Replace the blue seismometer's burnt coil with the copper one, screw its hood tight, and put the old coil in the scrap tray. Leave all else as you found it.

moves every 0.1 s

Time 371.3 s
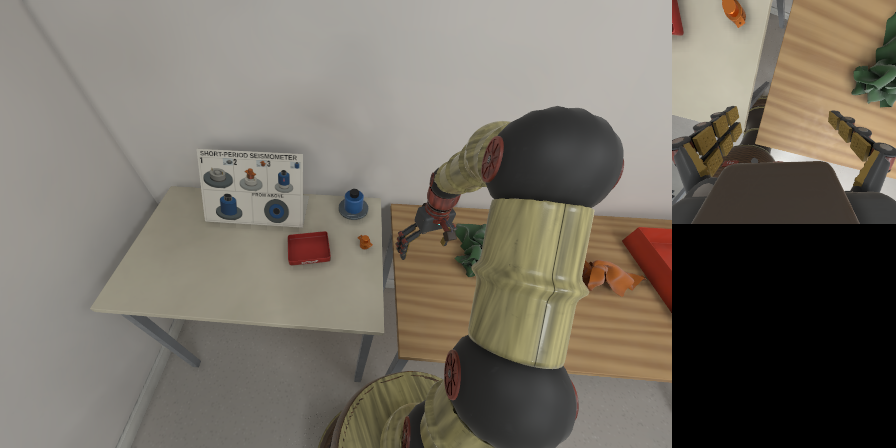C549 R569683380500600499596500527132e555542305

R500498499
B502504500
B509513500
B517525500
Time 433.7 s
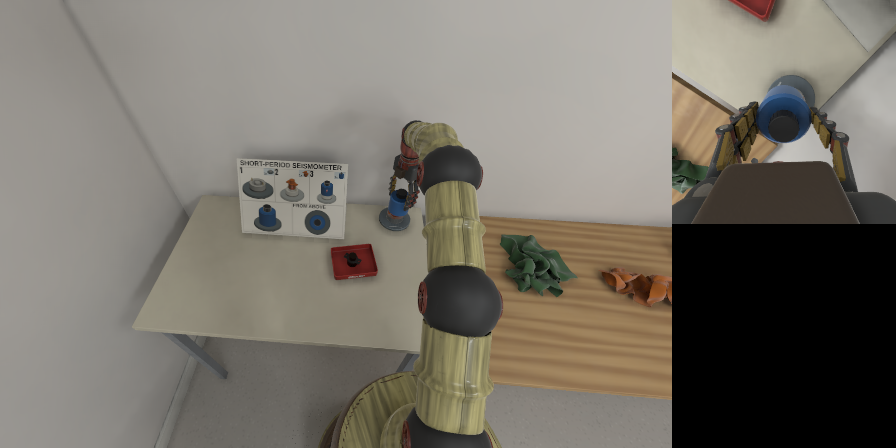C549 R564694448500600499441501580079e555585350

R501509513501505500500
R500511506501504500500
R499510502501503500500
R499509499
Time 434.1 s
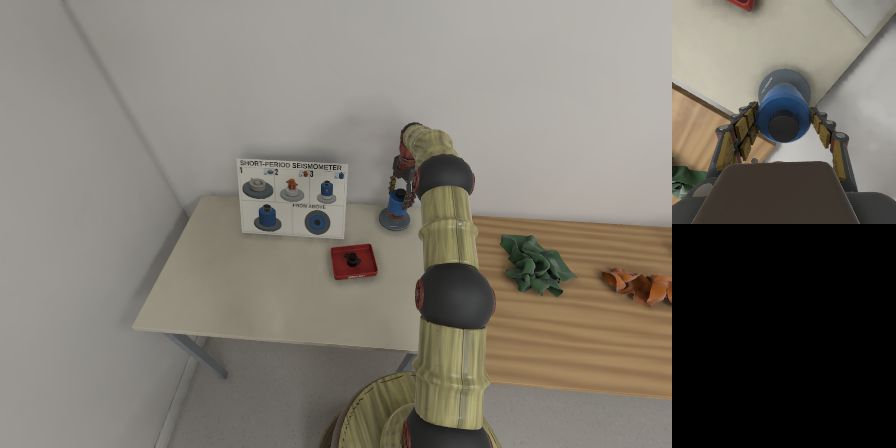C549 R564699452500600499445501584079e555592354

R499506498
R500502498
hold
hold
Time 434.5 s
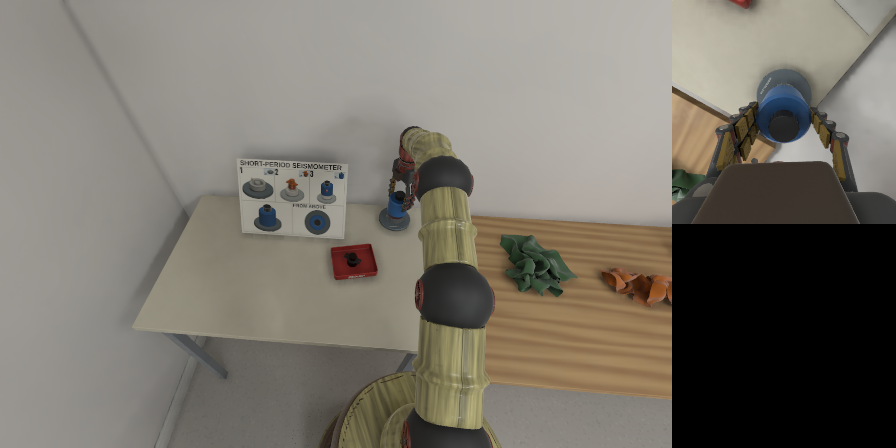C549 R564702452500600499446500584079e555593354

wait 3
R499497498
R498497497
hold
R499497498
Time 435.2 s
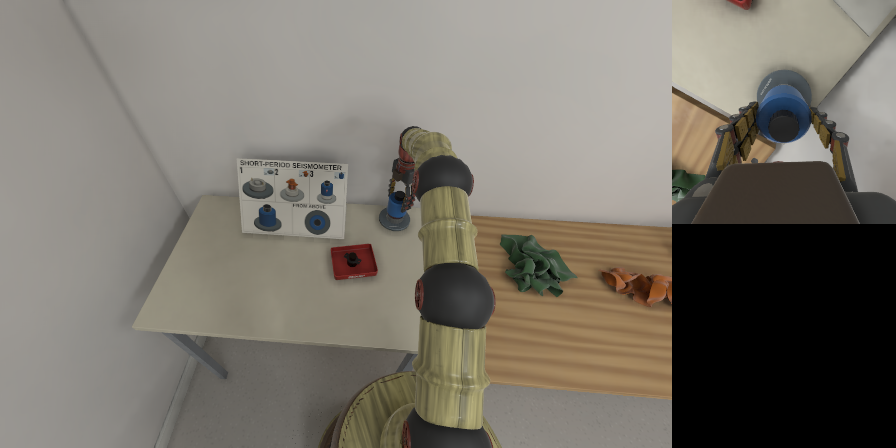C549 R564702452500600499446500584079e555592354

hold
hold
R499500498
R499503498
R498508498
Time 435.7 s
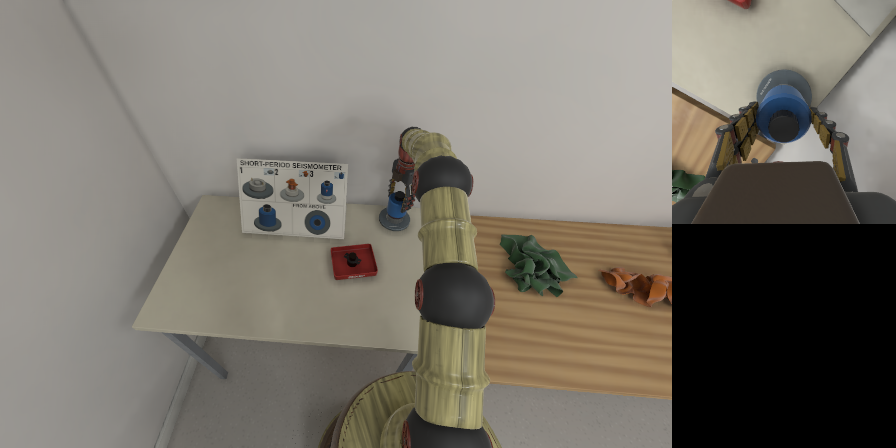C549 R564703452500600499446500584079e555593354

R499510499
R499512499
R500511499
R500510498
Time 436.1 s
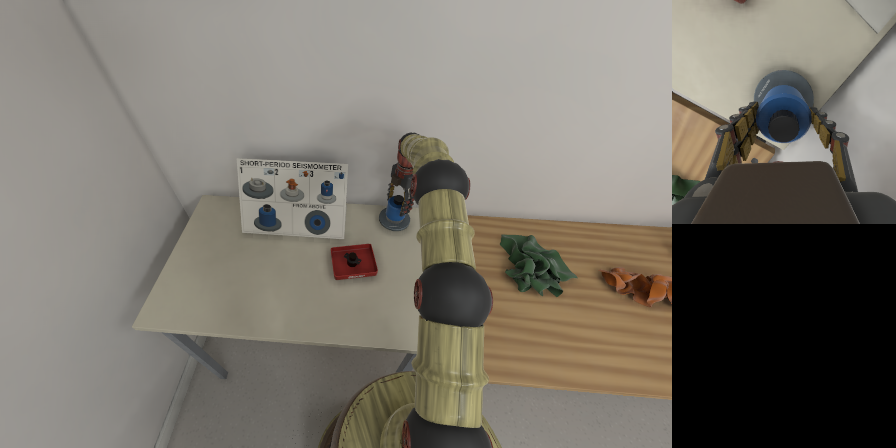C549 R564708452500600499446501584079e555596355

R499509498
R499506498
R499504498
hold
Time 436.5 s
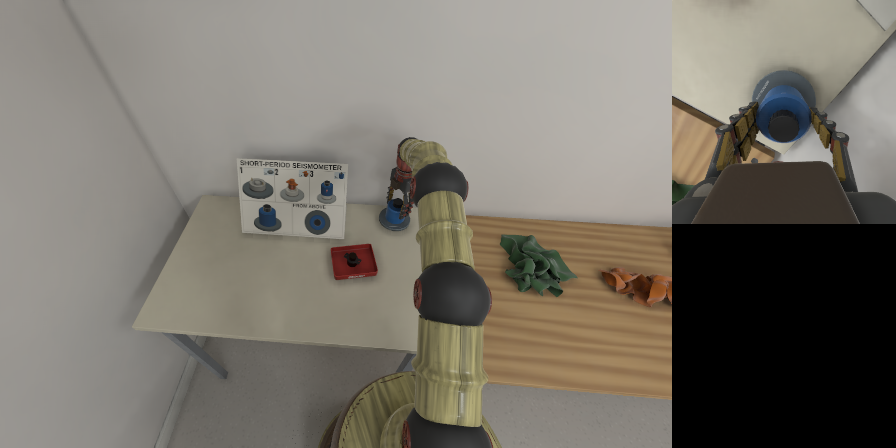C549 R564712452500600499446500584079e555598356

hold
R499499498501523500500
R499499498501545500500
R500499498501556500500
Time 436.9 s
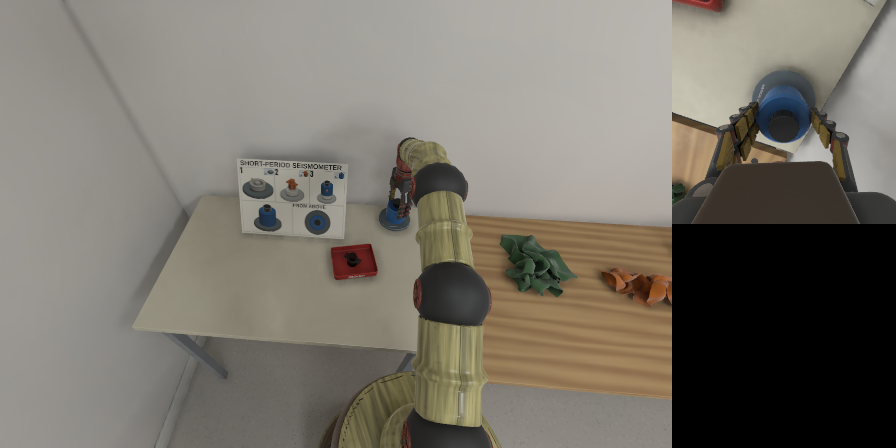C549 R564712452500600500473501596079e555598356

R500499498501556500500
R500499498501557500500
R500499498501557500500
R500499498501557500500
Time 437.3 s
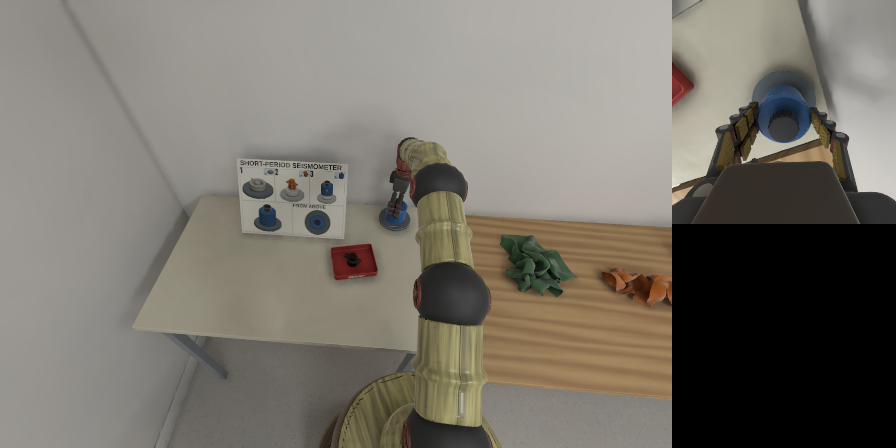C549 R564712452500600499550501587079e555599356

R500499498501556500500
R500499498501556500500
R500499497501557500500
R500499497501557500500
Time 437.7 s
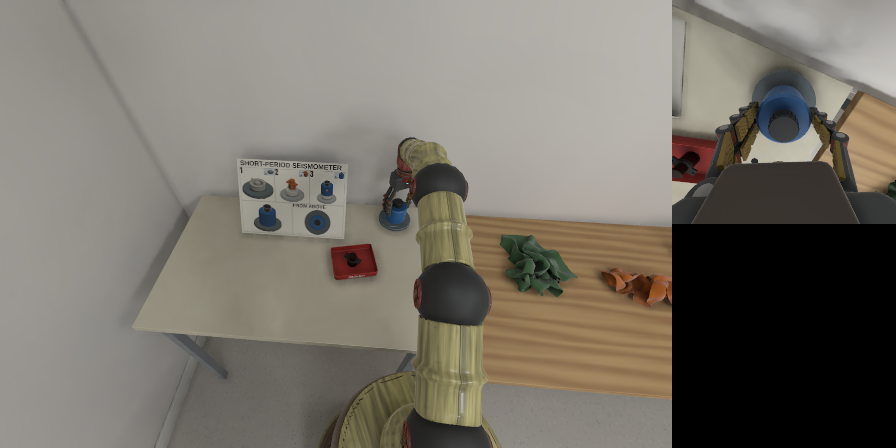C549 R564712452500600500594500534079e556598356

R499499497500557500500
R499499497500556500500
R499499497500556500500
R499498497500557500500
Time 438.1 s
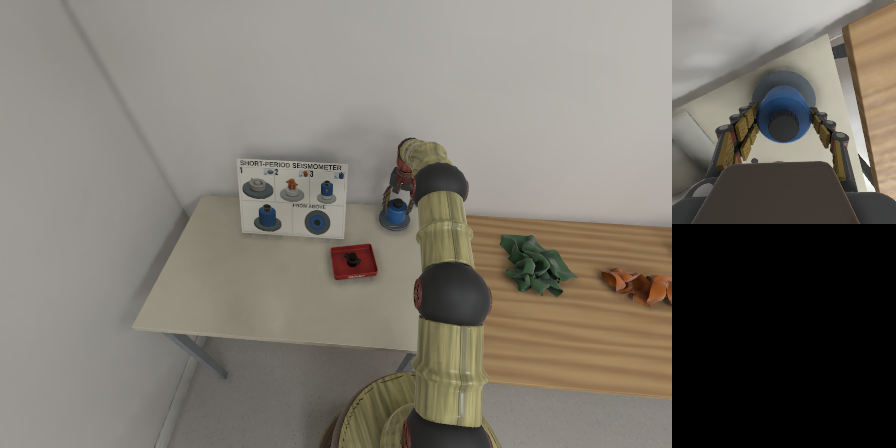C549 R564712452500600500585500448079e555598356

R499498497500557500500
R499498497500557500500
R499498497500556501500
R499498497500556501500
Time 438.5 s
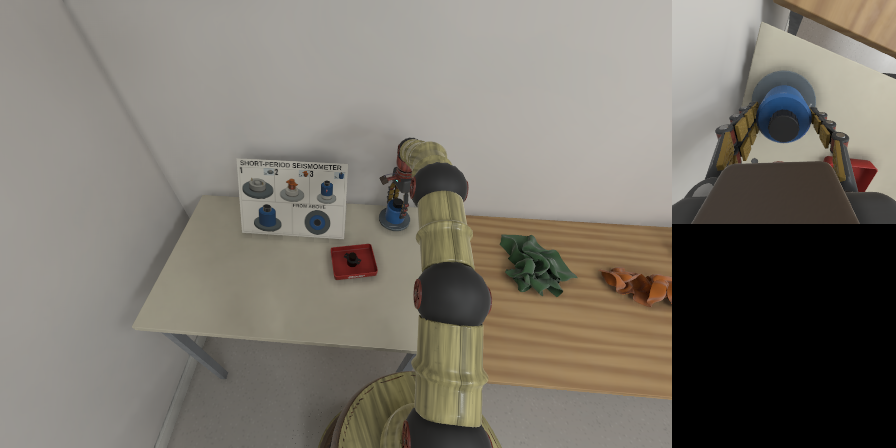C549 R564712452500600500521500402079e555598356

R499498497500557500500
R498498498500557500500
R498499498500553500514
R498499498500534500512
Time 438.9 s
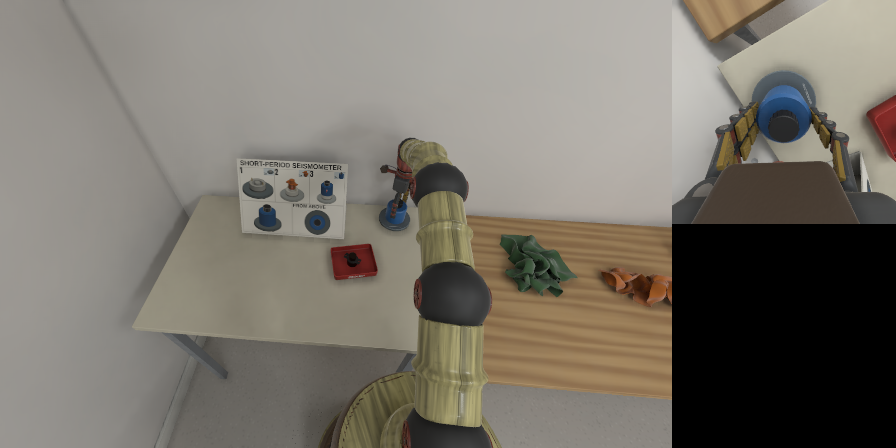C549 R564712452500600499446500416079e555598356

hold
R499499498500502500500
hold
hold
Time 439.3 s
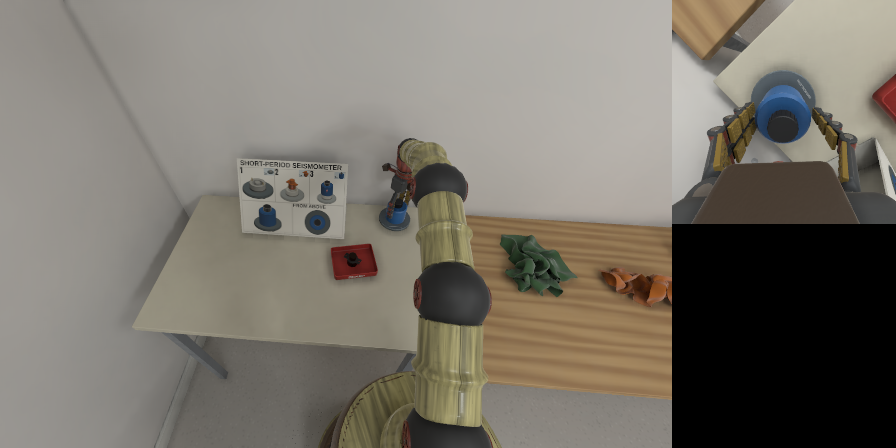C549 R564713452500600499436499423091e555599356

hold
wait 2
R499497499
R499496499501496500500
R499496499501476500500
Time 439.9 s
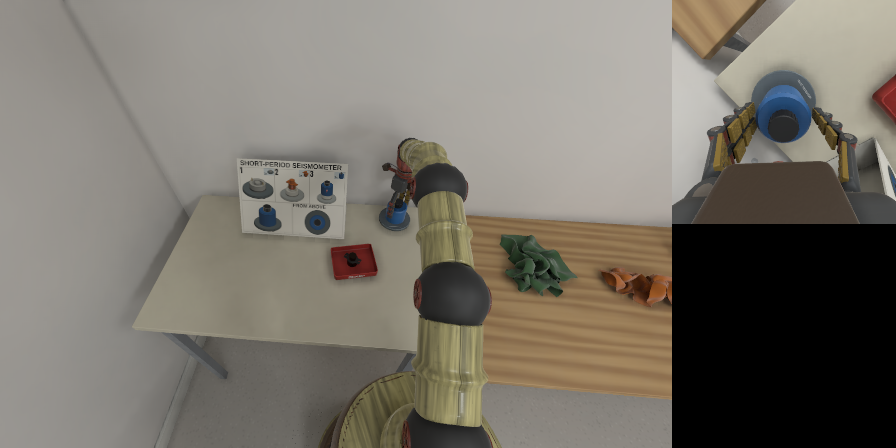C549 R564712452500600500438500422091e555598356

R500497498500455500500
R500498498500443499500
R500498499500441499500
R499498499500441500500
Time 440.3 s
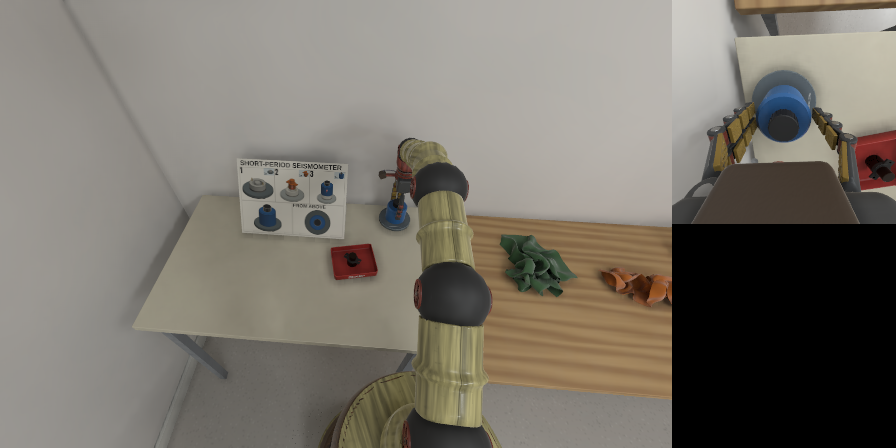C549 R564712452500600500504500400091e555598356

R499498498499441500500
R499498498500441500500
R499498498500441500500
R500498498500441500500
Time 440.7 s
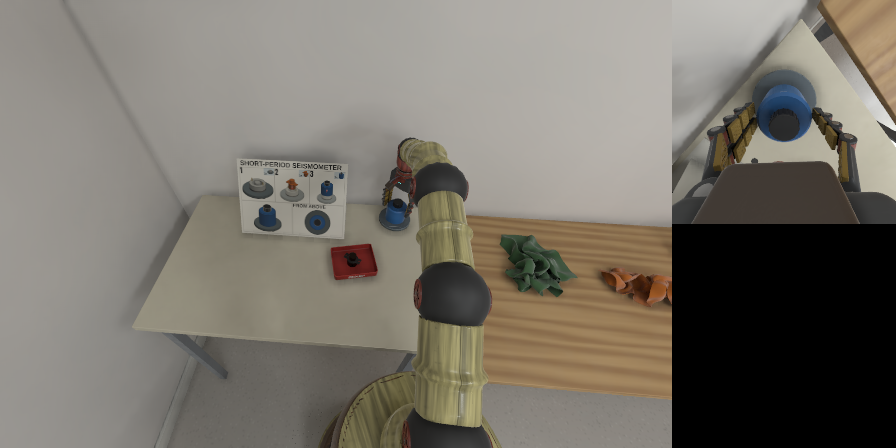C549 R564712452500600500577500436091e555598356

R500498498500441499500
R500497499500441500500
R499498499500441500500
R499498499500441500500
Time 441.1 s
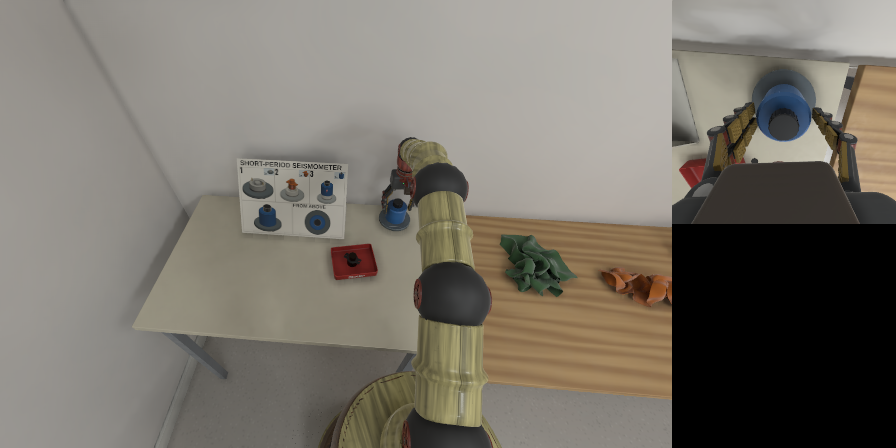C549 R564712452500600499599500514091e556598356

R499498498500441500500
R499497498500441500500
R499498498501441500480
R499498499501441500500
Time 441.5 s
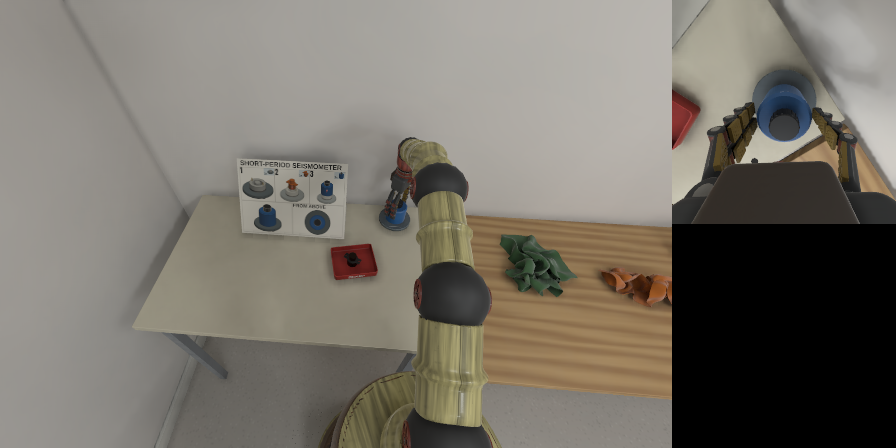C549 R564712452500600500556501583091e555598356

R500498498500445499500
R500498498500464499500
R499498498500485500500
hold
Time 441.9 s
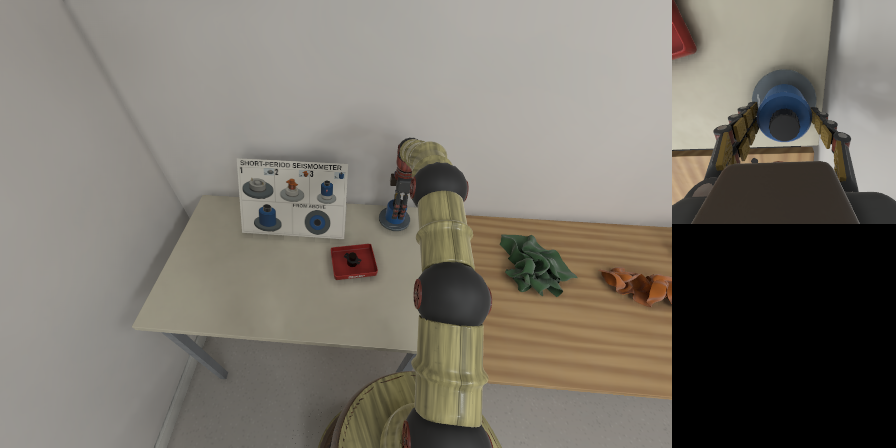C549 R564712452500600500506500600080e555598356

R499498498500504500500
R499498498500524500500
R499498498500545500500
R499498498500557500500
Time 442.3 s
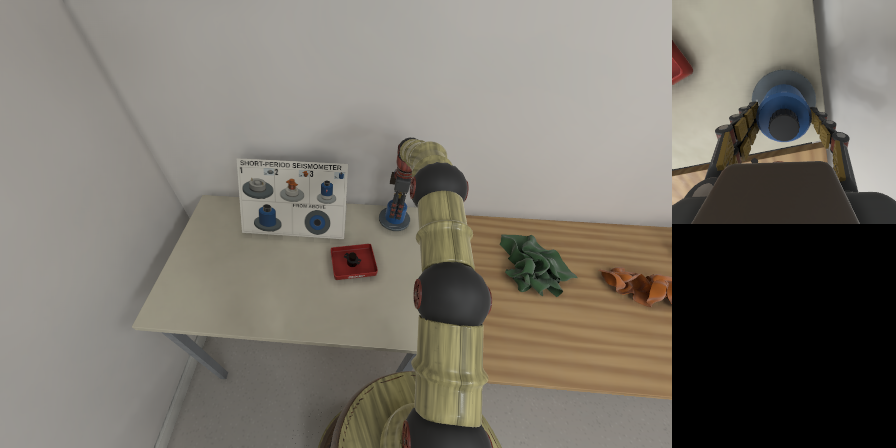C549 R564712452500600500536500593079e555598356

R499498498500559500500
R499498498500559500500
R499498498501559500500
R499498498501559500500
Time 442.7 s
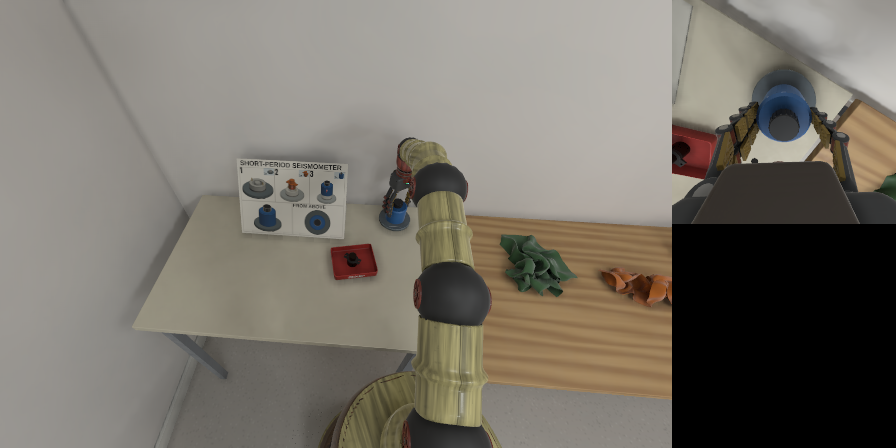C549 R564712452500600499593500536079e555598356

R499498498501560500500
R499498498500559500500
R499498498500559500500
R499498498500559500500
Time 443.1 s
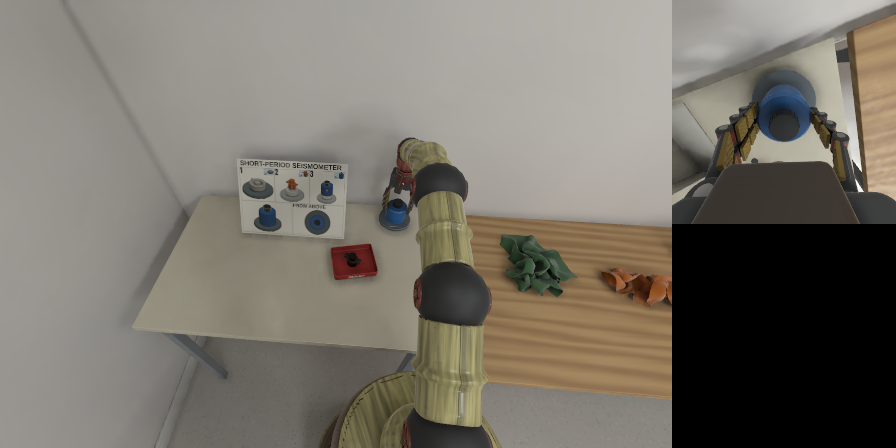C549 R564712452500600499589500454079e555598356

R499498498501559500500
R499498498501559500500
R499498498501559500500
R500498498500559500500
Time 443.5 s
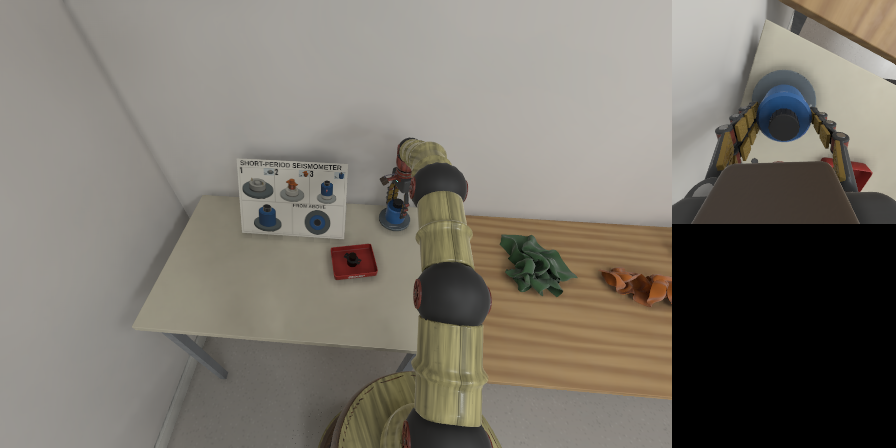C549 R564712452501600500526499403079e555598356

R500498498501559500500
R500498498501559500500
R499498498501556500514
R499498498501536500512
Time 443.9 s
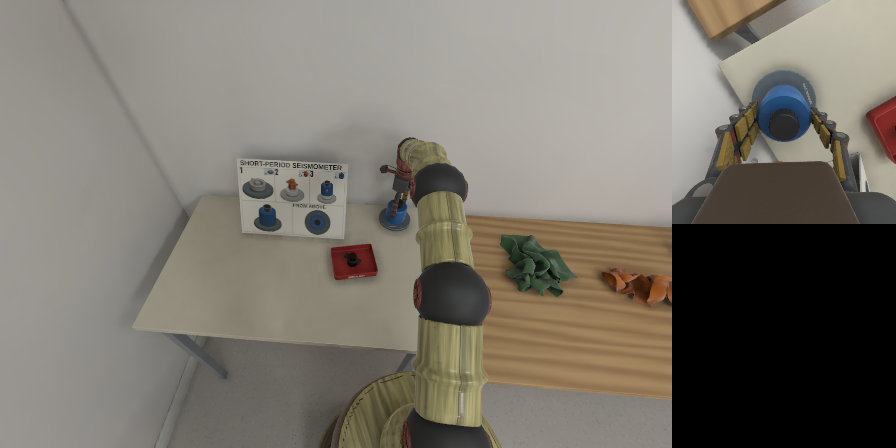C549 R564712452500600499447499415079e555599356

R499498498501514500500
R499498498501502500500
hold
hold
